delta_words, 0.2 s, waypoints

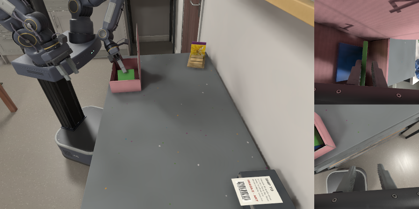R -382 445 713, 33 94 -11, -33 0 -94, 44. L -192 556 904, 45 65 -61, 5 -70 -71, 20. Base. Camera 629, -2 66 75, 100 3 0

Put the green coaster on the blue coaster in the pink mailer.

R right 0 L right 0 tipaway 0 open 24 B500500500
